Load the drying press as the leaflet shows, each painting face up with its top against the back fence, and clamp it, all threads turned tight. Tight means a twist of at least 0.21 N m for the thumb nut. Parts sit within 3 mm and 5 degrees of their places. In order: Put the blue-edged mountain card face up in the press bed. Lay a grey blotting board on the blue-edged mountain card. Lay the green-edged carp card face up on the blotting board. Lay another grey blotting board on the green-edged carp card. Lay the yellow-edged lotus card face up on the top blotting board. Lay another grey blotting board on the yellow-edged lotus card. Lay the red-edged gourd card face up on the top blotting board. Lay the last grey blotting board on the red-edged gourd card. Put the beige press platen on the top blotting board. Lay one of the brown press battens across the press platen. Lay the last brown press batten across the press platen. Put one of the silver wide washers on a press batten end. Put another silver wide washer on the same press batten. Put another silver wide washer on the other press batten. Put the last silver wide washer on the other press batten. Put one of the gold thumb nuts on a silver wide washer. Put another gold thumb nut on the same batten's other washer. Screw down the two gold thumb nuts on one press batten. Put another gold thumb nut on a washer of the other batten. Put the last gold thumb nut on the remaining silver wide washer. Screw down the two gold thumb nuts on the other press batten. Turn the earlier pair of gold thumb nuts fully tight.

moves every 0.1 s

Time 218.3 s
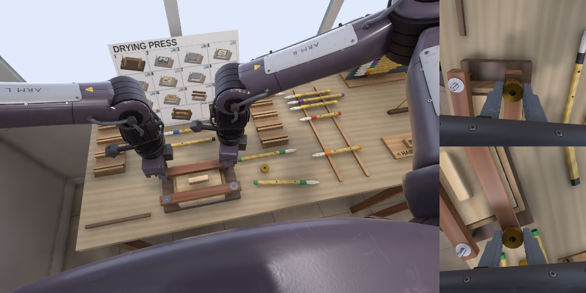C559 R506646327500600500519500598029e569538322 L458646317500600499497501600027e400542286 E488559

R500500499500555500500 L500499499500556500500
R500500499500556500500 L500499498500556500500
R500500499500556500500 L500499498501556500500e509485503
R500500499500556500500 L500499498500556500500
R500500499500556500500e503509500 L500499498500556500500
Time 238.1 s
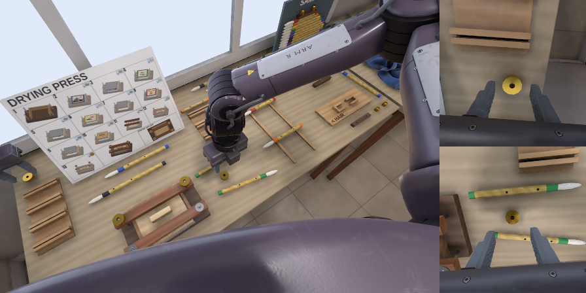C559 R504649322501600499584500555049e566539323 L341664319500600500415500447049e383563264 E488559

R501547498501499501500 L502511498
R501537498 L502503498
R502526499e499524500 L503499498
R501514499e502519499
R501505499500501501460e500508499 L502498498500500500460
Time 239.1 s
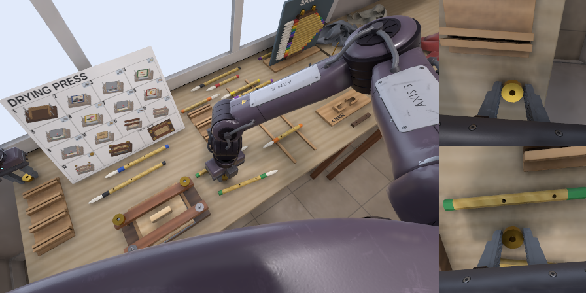C559 R504667322500600500583500555029e564553324 L341667319500600500415500447030e384565265 E488559

hold
hold
R501497499 L502497498
R501488499 L502489498
R501479499500498500500 L502478498
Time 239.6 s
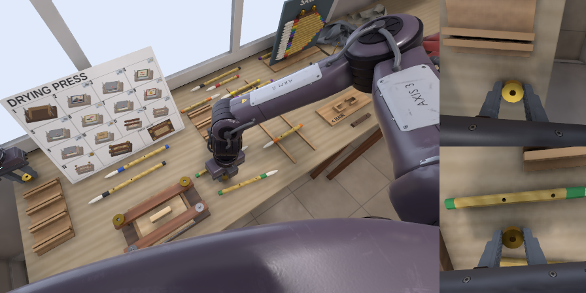C559 R504665321500600500583500555029e565552324 L341666319500600500415500447029e383564264 E488559

R502480497500490500500 L502463497
R503485495500480500500 L504452497
R504485492500467500500e497480500 L512453496500501500500
R505482489500456500500 L523461494500503500500
R506480488500451500500 L537475492500506499500
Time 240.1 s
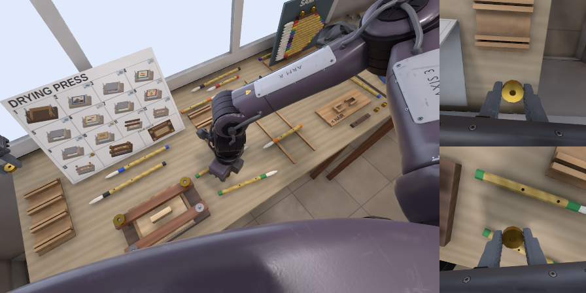C559 R506656318500600500547500588029e565542324 L346645318499600501414500449029e375552253 E488559

R506480488500449500500e506487497 L548488490499507499500
R506480488500449500500 L553494490500508500500e494498483
R506479488499449500500 L554495490500508500500
R505479489499448500500 L554495489500508499500
R505481488500448500500 L554497488500508499500
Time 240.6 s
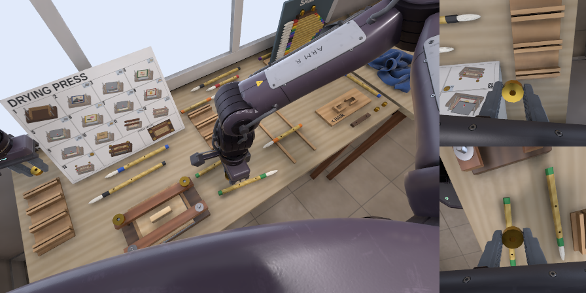C559 R508644312500600499452501588029e567530322 L374640313500600500408500462029e372550242 E488559

R505480488500449500500 L554496489500508500500
R506480488500451500500 L553496489499508500500
R505483490500458500500 L554495490500508499500
R504488493500469500500 L554495490500508499500e503497514
R503493496500482500500 L554496489500509500500e504491519
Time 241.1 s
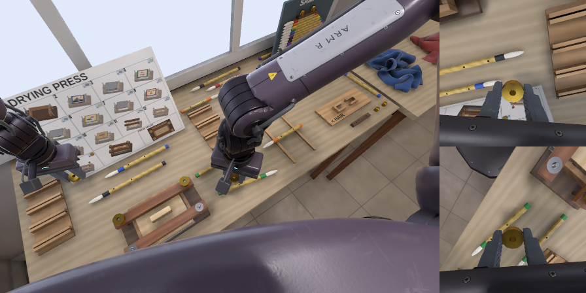C559 R510635307500600500403500523029e568520318 L403638307500600500403500477029e372550244 E488559

R502497498500493500500 L553496490500509500500e506488523
Re499499500 L553496489500508500500e510487528
L553496489500508499500e514489532
L553495489499508499500e516487535
L554495489500508500500e521488539
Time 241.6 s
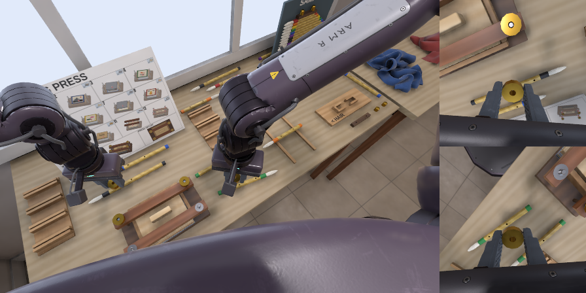C559 R510635307500600500401500517029e567519318 L432637302500600500400500493029e378544259 E488559

L554496489500508500500e525493540
L552496489500508500500e528498539
L548495491500507500500e529494536
L540497491500506499500e531488530
L526497494500504499500e521490518
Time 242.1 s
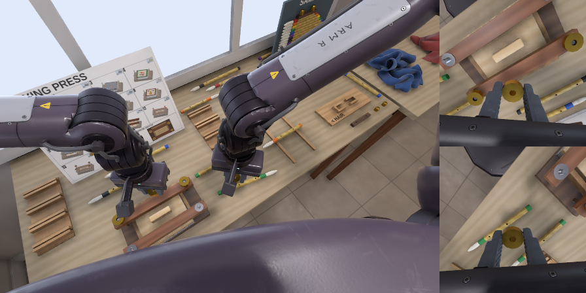C559 R510634306500600500401500517029e567519318 L459634297500600500400500507029e393538280 E488559

L513498496500502500500
hold
hold
hold
hold
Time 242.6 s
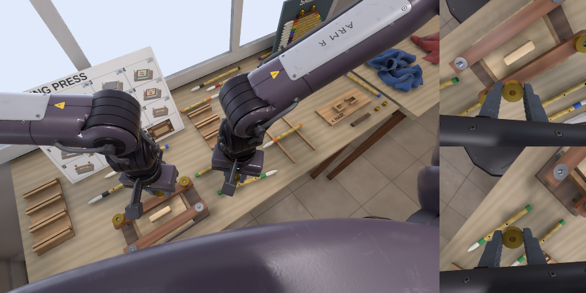C559 R510634307500600500401500517029e567519318 L462634296500600500400500509029e396537282 E488559

hold
hold
R499499499
hold
hold
R500500498
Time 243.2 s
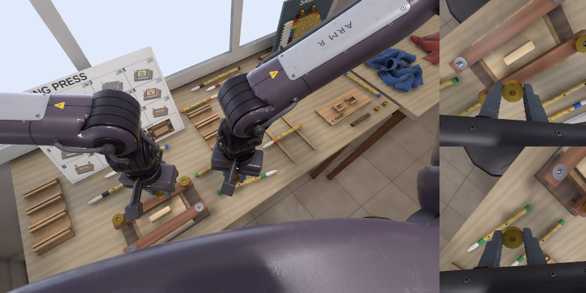C559 R510634307500600500401500517029e567519318 L462634296500600500400500509029e396537282 E488559

hold
hold
B499500504
B496499516
R500499499 B491498532
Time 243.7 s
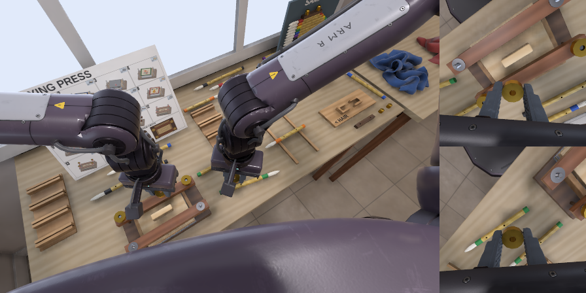C559 R510634306500600500401500517029e568519317 L462634296500600500400500508029e397537283 E488559

B487497547
B485497558
B483496564
B483496565
B484496561
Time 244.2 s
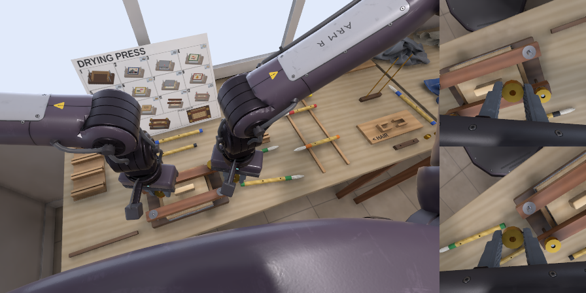C559 R510634306500600500401500517029e567519318 L462634296500600500400500509029e397537282 E488559

B486497554
B489498542
B493499527
hold
hold
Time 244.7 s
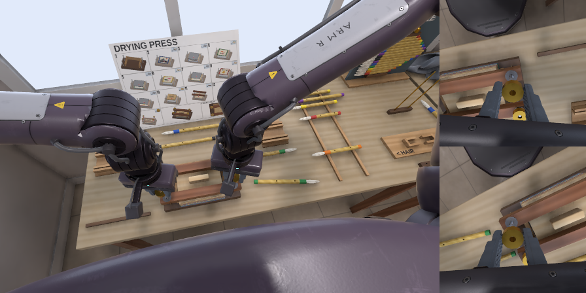C559 R510634307500600500401500517029e567519318 L462634297500600500400500509029e396538283 E488559

hold
hold
hold
hold
R501501498 L500504498
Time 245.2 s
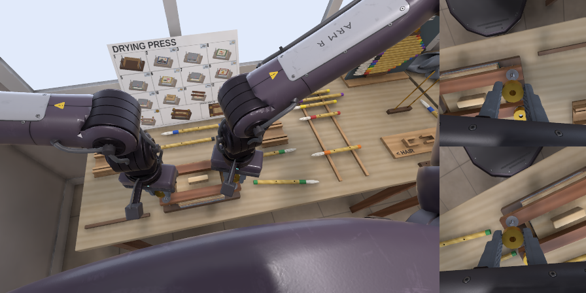C559 R510634306500600500401500517029e567519318 L462634296500600500400500509029e396537282 E488559

R502505499 L500510499
R502512500 L501516500
R501517500 L501519500
R501517499 L500514499
R500512498 L500507498
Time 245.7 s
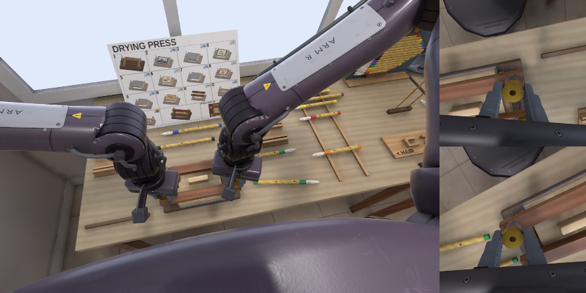C559 R511642306500600500401500517029e565523320 L462642296500600500400500508029e397542283 E488559

R500506498
hold
hold
hold
R500500500 L500500501
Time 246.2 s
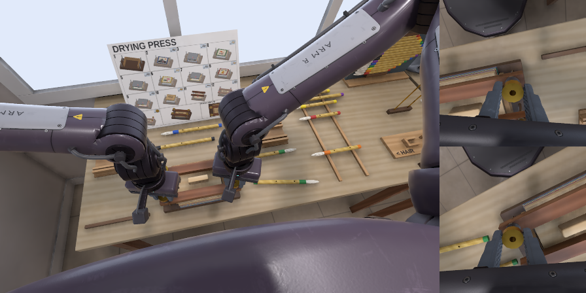C559 R510643306500600500401500517029e564525320 L462643296500600500400500509029e397543284 E488559

R500501501 L500502501
R501504500 L501505500
R501506499 L501506499
R500505499 L500505499
R500503500 L500504499
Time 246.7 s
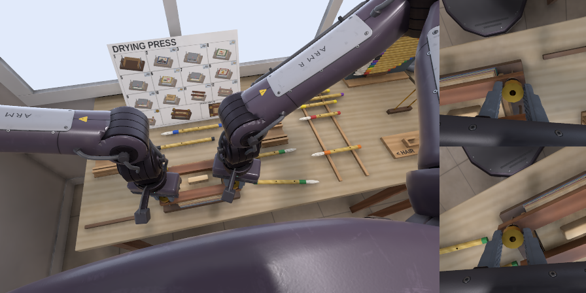C559 R510646307500600500401500517029e564526321 L462646296500600500400500509029e398545284 E488559

hold
hold
R500501499500524500500e507512502 L500501500500524500500e503494502
R500501499500548500500e517523504 L500501500500547500500
R501501499500555500500 L500501500500555500500
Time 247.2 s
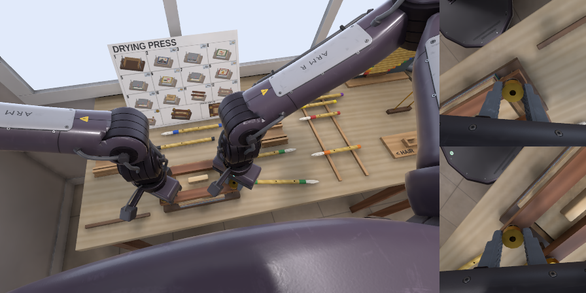C559 R510646307500600500419500559029e567532322 L462646297500600500414500552029e398542285 E488559

R500501499500556500500 L500501500500556500500
R500501499500556500500 L500501499501556500500e507490503
R500501499500556500500 L500501499501556500500
R500501499500556500500 L500501499500557500500e508489503
R500501499500556500500 L500501499500557500500
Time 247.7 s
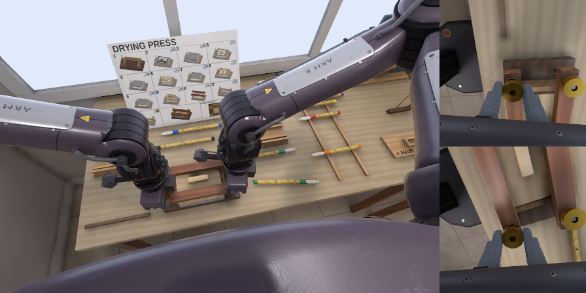C559 R510646307500600499513501599029e572539322 L462645297500600500505500600029e401536286 E488559

R500501499501557500500e505510500 L500501499500556500500e510488504
R500501499501557500500 L500501499500556500500
R500501499500556500500 L500501499501557500500e500500500
R500501499500556500500e502507500 L500501499501556500500
R500501499500556500500 L500501499500556500500e499505500
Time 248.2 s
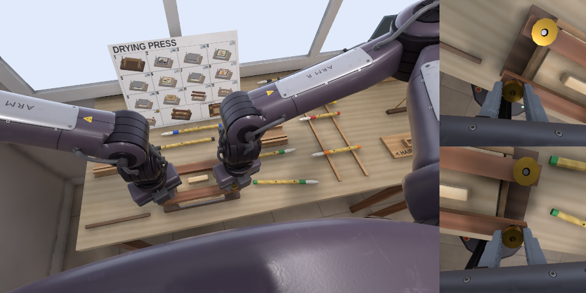C559 R510647306500600500593500536029e575545322 L462647297500600500590500544029e404533287 E488559

R500501499500556500500e501507500 L500501499500556500500
R500500499500556500500 L500501499500556500500e500501500
R500500499500556500500 L500501499500556500500e499504500
R500500500500556500500 L500501499500555500500
R500500500500556500500e501506500 L500501499500556500500e498503500
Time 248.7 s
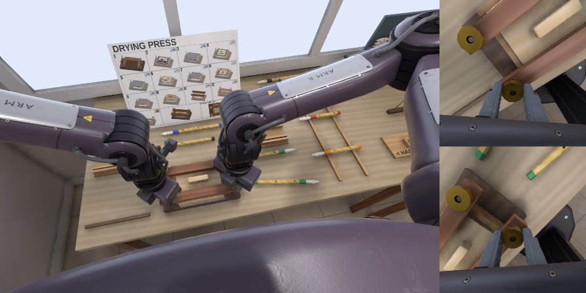C559 R510646306500600500576500435028e577549322 L462646297500600500581500442029e404532287 E488559

R500500500500556500500e499502500 L500501499500556500500
R500500500500555500500e497497501 L500501500500556500500e501501501
R500500500500555500500e497496501 L500501500500556500500e501502501
R500501500500552500510 L500501500500552500510
R500501500500533500509 L500501500500532500508
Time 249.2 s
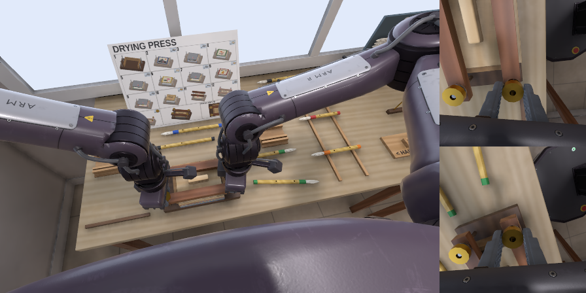C559 R510646307500600500487500401028e576549322 L462646297500600500495500400029e404532288 E488559

hold
L500501499500501500500
hold
hold
hold
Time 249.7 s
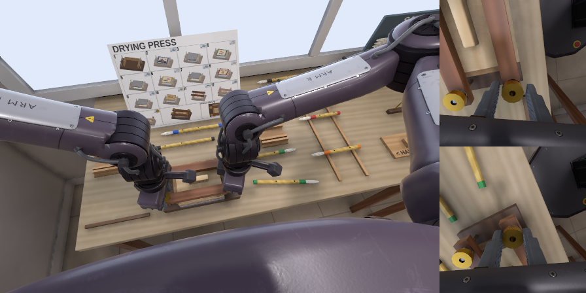C559 R510646307500600500483500402035e576550322 L462646296500600500492500400037e405531288 E488559

hold
R500499499500496500500 L500499500500496500500
R500498498500475500500e497492501 L500499499500477500500
R500499498500453500500 L500500498500456500500
R500499498500445500500 L500500499500447500500
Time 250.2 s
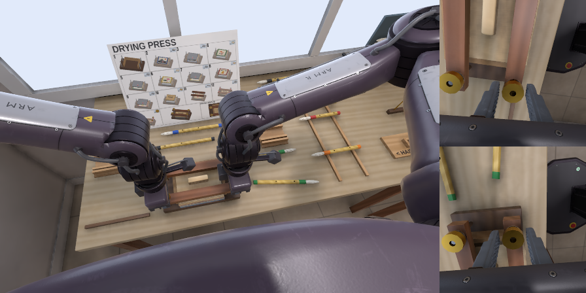C559 R510646307500600500530500405037e575548322 L462646296500600499536499407037e403534287 E488559

R500499499500443500500e496490501 L500499499500445500500
R501499499500443500500 L500499499500445500500
R500499499500443500500 L500500499501445500500e496512498
R500499499500443500500e495487501 L500500499501445501500
R501499499500442500500 L501499499500445500500
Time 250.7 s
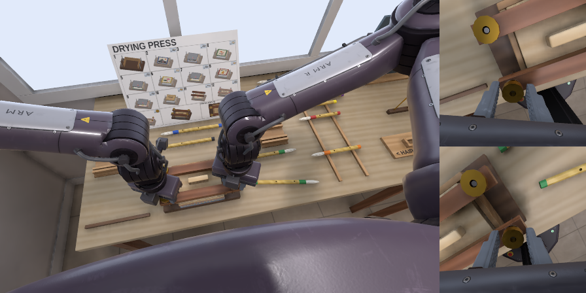C559 R510646307500600500599500484037e573542322 L462646296500600500599500486037e399541285 E488559

R501499499500442500500 L500499499500445500500
R500500499500443500500e493489500 L500500499500445500500
R500499499500443500500 L501499499500444500500e497509498
R500499499500443500500 L501499499500445500500
R500499499500443501500 L501499499500445500500
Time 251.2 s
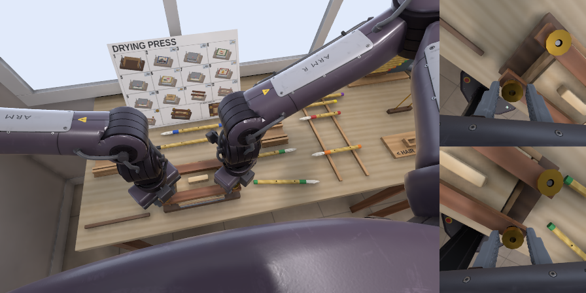C559 R510646306500600500559500581037e569535322 L463646296500600500560500580037e397546284 E488559

R501499499500443500500 L500500499500445500500e498508498
R501499500500443500500e498496500 L500500499500445500500
R500499499500443500500 L500499499500445500500e500501500
R500499499500442500500e498498500 L500499499500445500500e501498501
R500499499500442500500e500502500 L500499499500445500500
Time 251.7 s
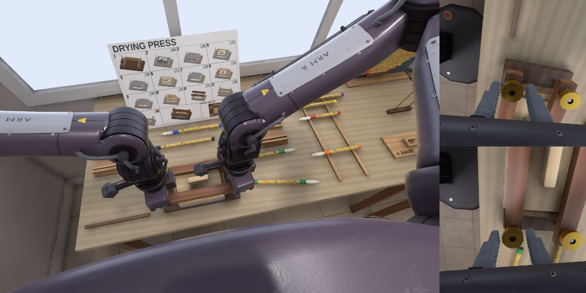C559 R510645306500600500454500589037e568532322 L462646297500600500460500592037e396549283 E488559

R500499500500443500500 L501499499500445500500e501500501
R500499499500443500500e501502500 L501500499500445500500e502496502
R500499499500443500500 L500499499500445500500
R501500499500447500481 L500499499500449500481
R500499499500467500500 L500499499500469500500e499505499
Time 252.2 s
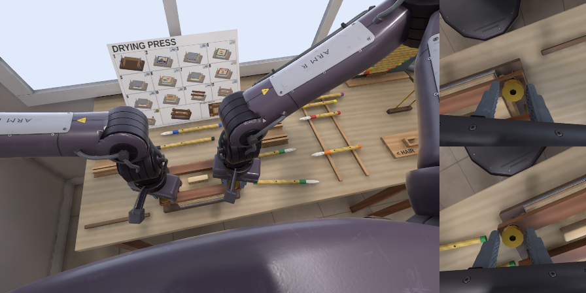C559 R510645307500600500400500507037e567530321 L462645296500600500401500517037e396550283 E488559

L500500499500490500500
R500500500500499500500
R501500500 L500500499500500500500
hold
hold
hold
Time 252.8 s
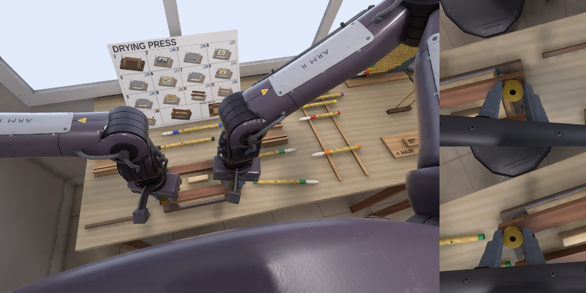C559 R510645307500600500400500503027e566530322 L462646297500600500401500513029e396550283 E488559

R500500500500524500500 L500500499500524500500
R500500500501547500500 L500500499500548500500e502490503
R500500500501555500500 L500500499500555500500
R500500500500557500500 L500500499500555500500
R500500500500556500500 L500500499500555500500e504489503
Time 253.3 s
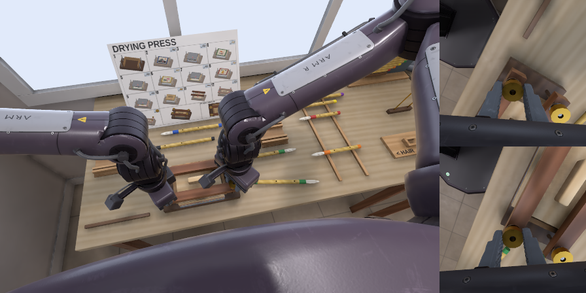C559 R510645307500600500432500573027e570535322 L462646297500600500439500579029e397547284 E488559

R500500499500556500500 L500500499500556500500
R500500499500556500500 L500500499500556500500
R500500499500556500500e506509500 L500500499500556500500
R500500499500555500500 L500500499500556500500
R500500499500555500500 L500500499500556500500e506489503
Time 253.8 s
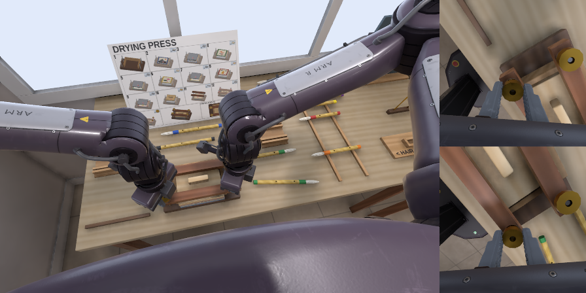C559 R510646307500600500541500591027e573542322 L462646296500600500550500586029e399541285 E488559

R500500499500556500500 L500500500500555500500
R500500499500556500500 L500500500501555500500e507487503
R500500499500556500500 L500500500501556500500
R500500499500556500500e502507500 L500500500500556500500
R500500499500555500500 L500500500500555500500
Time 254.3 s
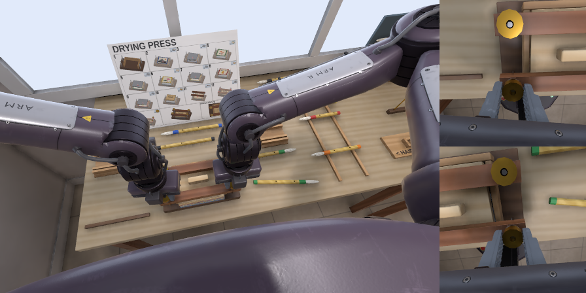C559 R510646307500600500600500507027e576547322 L462646296500600499600500497029e402534287 E488559

R500500499500555500500 L500500500501556500500e506495502
R500500499500556500500e499500500 L500500500501556500500e503499501
R500500499500556500500e498497501 L501500500500555500500e501500501
R500500499500555500500 L501500500500555500500e498503500
R500500499500555500500e500501500 L501500500500556500500e498503500
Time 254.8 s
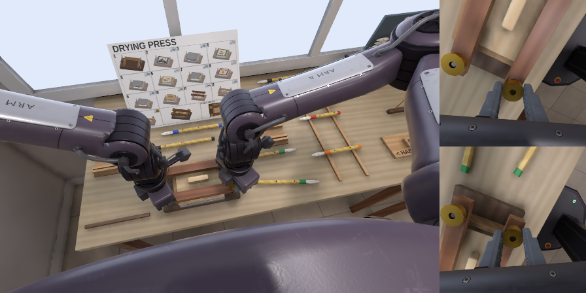C559 R510645307500600500554500416027e577549321 L462646296499600500546500411029e404533287 E488559

R500500499500556500500e498497501 L501500500500556499500
R500500499500552500510 L501500500500552499510e501499500
R500500499500532500500 L501500499500532500508
R500500499500511500500
hold
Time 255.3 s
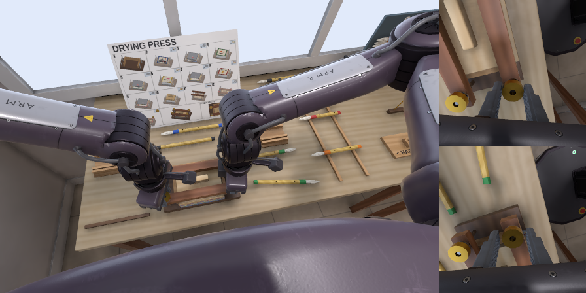C559 R510645307500600500496500400037e577549321 L462646296499600500487500401030e404532287 E488559

hold
L500500499500500500500
R500499499500496500500 L500499499500496500500
R500499499500476500500 L500499499500476500500
R500500499500455500500e497492501 L500500499500455500500
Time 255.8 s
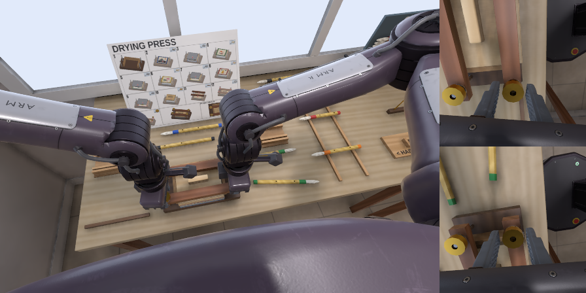C559 R510645306500600500522500402037e576549321 L462646297500600499512499401037e403533287 E488559

R500500499500447500500 L500500499500446500500
R500499499500445500500e496490501 L500499499501444500500
R500499499500444500500 L500500499501444500500
R500499500500445500500e494488501 L500500499500445500500
R500500499500445500500 L500499499500444500500
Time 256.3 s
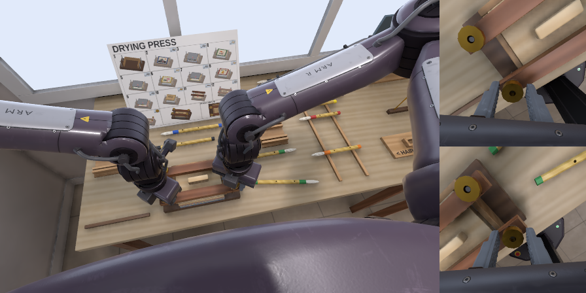C559 R510646307500600500592500461037e574543322 L462646296500600500588500453037e399541285 E488559

R500499499500445500500 L500499499500444500500e497510498
R501499499500445500500 L500500499500444500500
R501500499500445500500e493488500 L500499499500444500500
R500499499500444500500 L500500498500444500500
R500499499500444500500 L501500499500444500500e498509499
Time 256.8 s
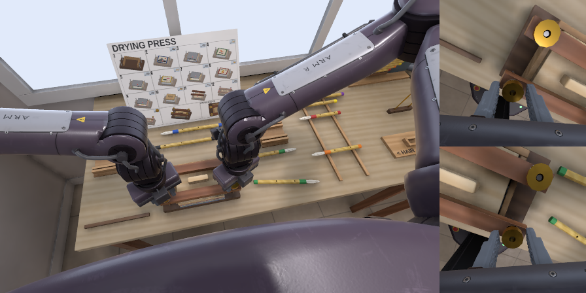C559 R510645307501600500571500570037e570536322 L462646296501600500576500565037e396546283 E488559

R500500499500445500500 L500499500500444500500
R500500499500445501500 L500499499500445500500
R500499499500445501500 L501500499500445500500e501504500
R501499499500445500500e498497500 L501500499500444500500e503495504
R501500499500444500500 L501499499500444500500
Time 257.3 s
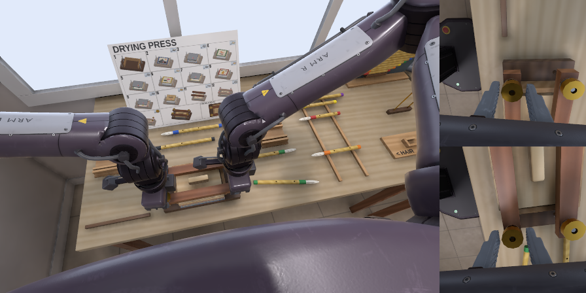C559 R510646307500600500473500596037e568532322 L462646297500600500479500598037e396549283 E488559

R501500499500444500500e501503500 L500499498500444500500e500503500
R500499499500445500500 L500500499500444500500e502496502
R500499499500445500500 L501500500500444500500
R500499499500445500500 L500499499500444500500e499506499
R500500499500449500481 L499499498500448500481
